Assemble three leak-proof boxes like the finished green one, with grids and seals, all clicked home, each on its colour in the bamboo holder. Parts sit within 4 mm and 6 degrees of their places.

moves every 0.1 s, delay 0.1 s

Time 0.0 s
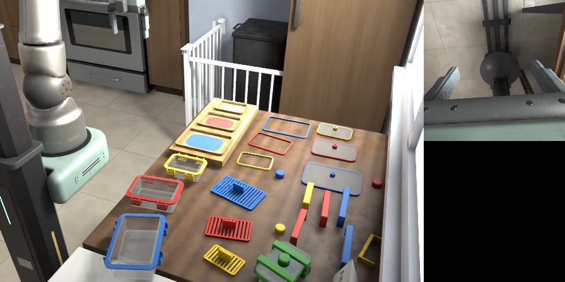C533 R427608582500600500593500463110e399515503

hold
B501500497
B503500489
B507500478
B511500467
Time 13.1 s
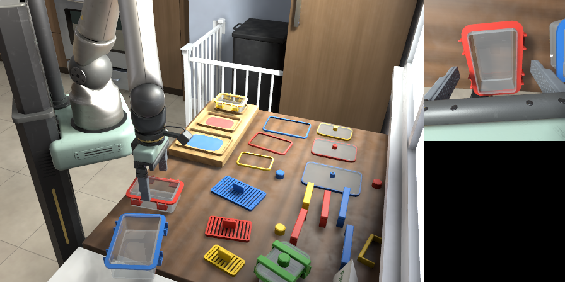C533 R462658444500600500477500403110e448522489

R499514500
R500508500
hold
hold
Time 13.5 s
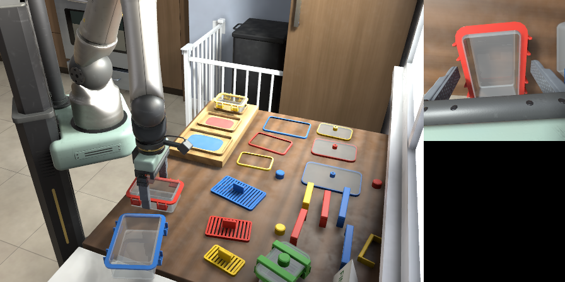C533 R462662444500600500477500403110e450524486

R500499500500501500460
R500500500500501500460
R500500500500500500460
R500500500500499500490
R500500500500500500490
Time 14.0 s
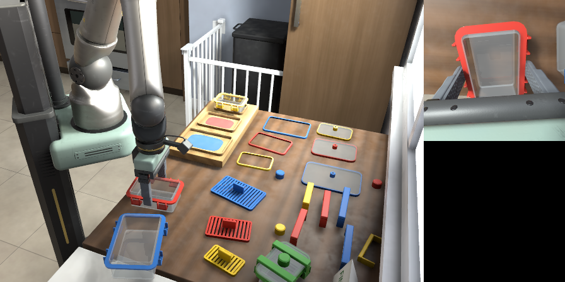C533 R462662444500600500476500403089e450524486

R500500500500500500490
hold
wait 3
R500490501
R502480505
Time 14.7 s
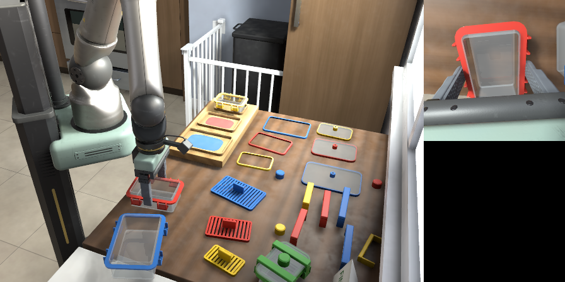C533 R462662444500600500477500403089e449523488

R509474520500501500500
R517474535500502500500
R523478548500502500500
R526484554501503500500
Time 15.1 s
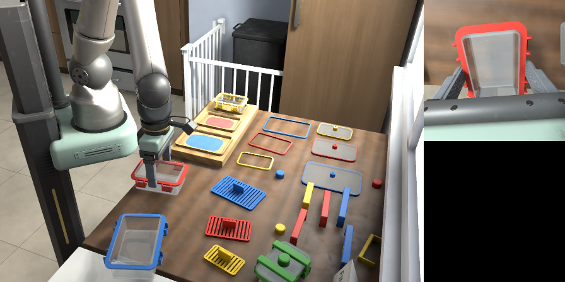C533 R467650455500600499475499403089e438517502

R527488557501503500500
R527491558500503500500
R527494559500503500500
R528496559501503500500
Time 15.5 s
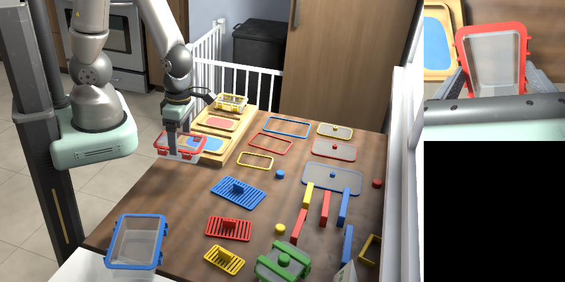C533 R479646481500600499471499404089e431515510

R528497558501503500500
R529499559501503500500
R529501560501503499500
R528504558500503499500e519507527
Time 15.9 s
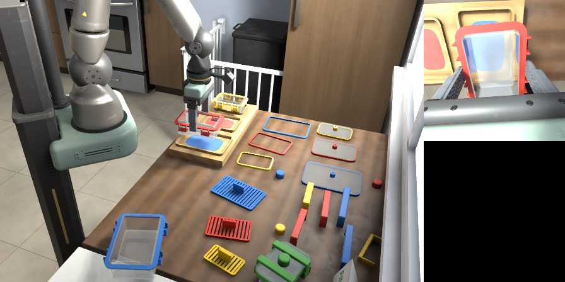C533 R490645504500600499467499406089e434515515

R525506553500502500500e520509529
R522508545501502500500
R515509531
R509509518
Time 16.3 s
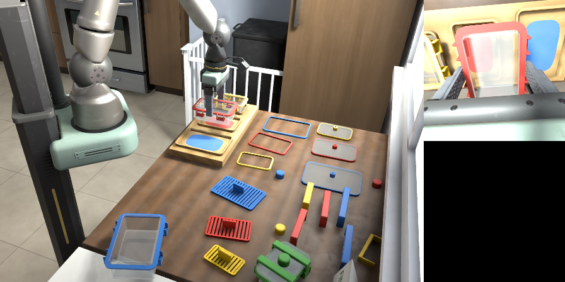C533 R501648529500600499463499407089e444520529

R504505507
R502501501500501500500
hold
R500500500500500500500
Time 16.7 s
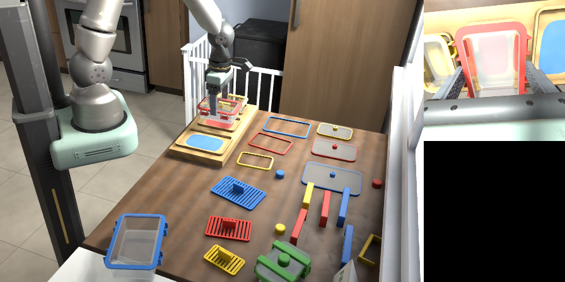C533 R503649532500600499463499407089e445521530

R500501500
R500506500
R501512500
R501514500
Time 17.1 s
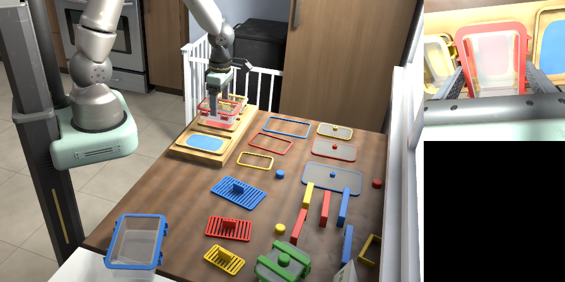C533 R503651532500600499463499407089e448522531

R500512500
R499507500
hold
R500500500
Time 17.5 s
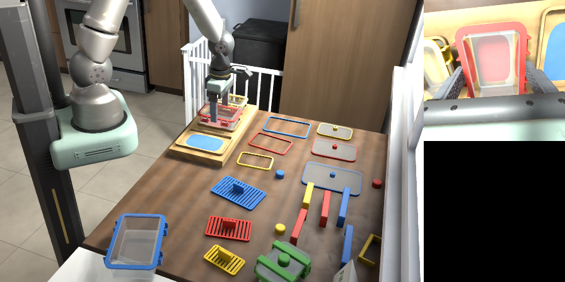C533 R503656532500600500463500407089e450523532

hold
R500500500500500500515
hold
hold
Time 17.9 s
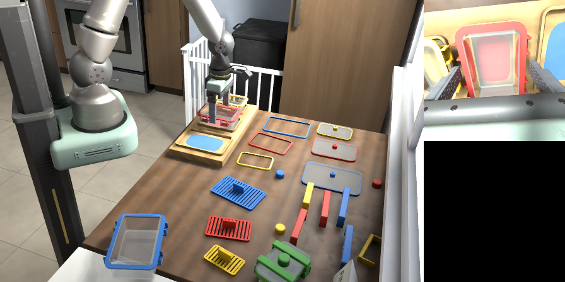C533 R503656532500600500463500407104e450523532

hold
R500499500
R500490500
R499480497500501500500
R492476482500505500500
R485479464500510500460
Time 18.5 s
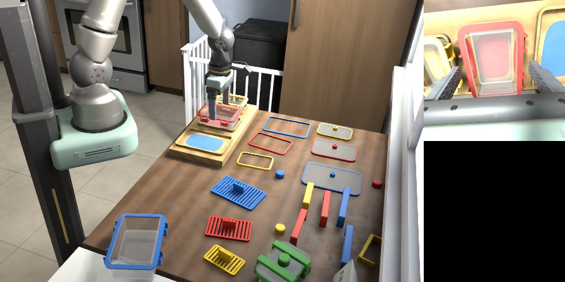C533 R503651531500600499462500408104e446521530

R478486450500513500460
R475493443500515500460
R473496440500516500465
R473497439499516500500
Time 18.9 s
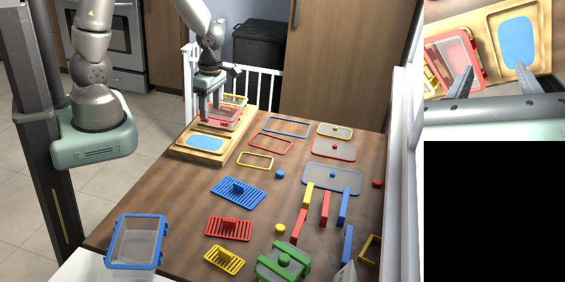C533 R492644507501600500443500418047e434515517

R473498439499516500500
R473499439500516501500
R474500439500517501500
R474501438499517500500
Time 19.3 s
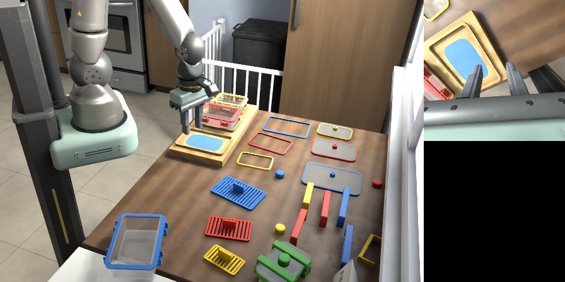C533 R482643484500600500426501432036e431515511

R474501438499516500500
R474502438499516501500
R474503439499516501500
R474503438499516500500
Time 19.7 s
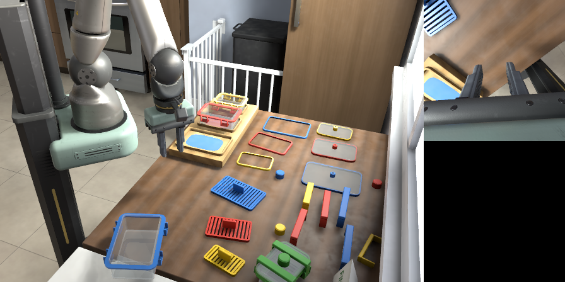C533 R469644453500600500410500456036e439517503

R473504438500517500500
R474506438500517500500
R474507439499516500500
R474508441499515501500
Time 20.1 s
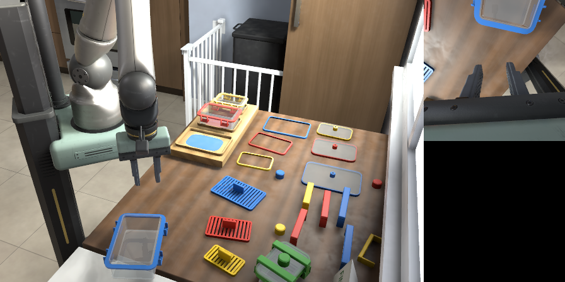C533 R457646426500600501402500481036e451524487

R476511446500514501500
R480513454500512500500
R486513469499509500500
R493511484499505500500
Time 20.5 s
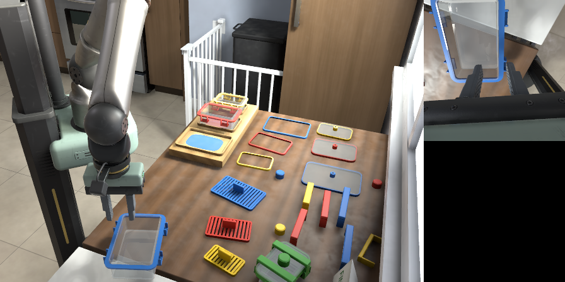C533 R447651403500600501400500501036e457534470

R498507494
hold
hold
hold
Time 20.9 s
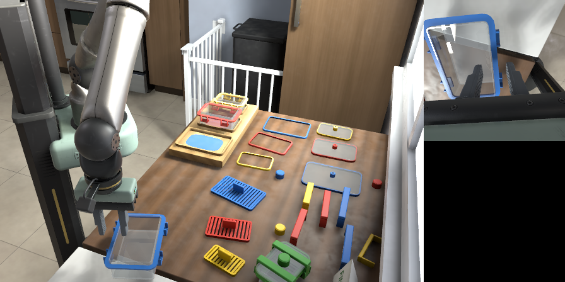C533 R446653401500600500400500503036e457536468

R500507500e504504498
R500514500e505507494
R500515500e504507493
R499512500
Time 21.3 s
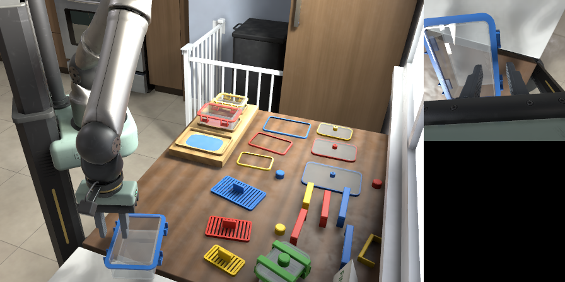C533 R446657401500600500400500503036e459538466

R500507501
R500503500
hold
R500500500500500500464
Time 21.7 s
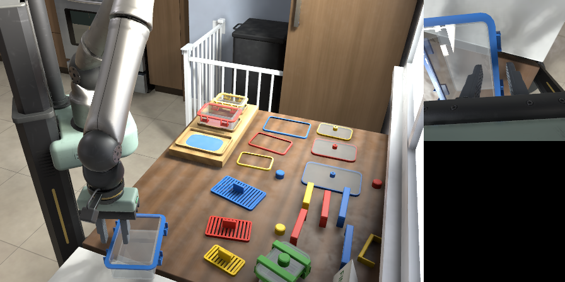C533 R446660401500600500400500503036e459539465

hold
hold
hold
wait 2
R500489501
